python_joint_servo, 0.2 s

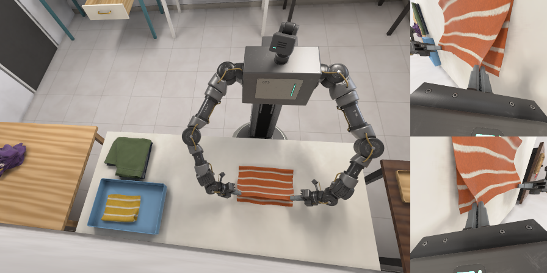R joints 69 31 -101 60 -35 36 113, 598 -161 859, -1 75 -66, -26 63 73, 2. L joints 67 32 -97 64 -35 32 114, 597 149 863, 2 -76 -65, 24 63 -73, 2. Torso joints 820. Base. Camera 879 -155 2270, -41 -16 -90, -13 98 -12
right.servo_j([1.196, 0.535, -1.757, 1.055, -0.609, 0.628, 1.965])
right.gripper.move(0.002)
left.servo_j([1.173, 0.552, -1.700, 1.115, -0.609, 0.558, 1.997])
left.gripper.move(0.002)
torso.move(0.820)
base.move(0.000, 0.000, 0.000)

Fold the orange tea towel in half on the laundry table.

right.servo_j([1.194, 0.500, -1.757, 0.993, -0.641, 0.632, 2.018])
right.gripper.move(0.000)
left.servo_j([1.173, 0.518, -1.701, 1.056, -0.638, 0.562, 2.040])
left.gripper.move(0.000)
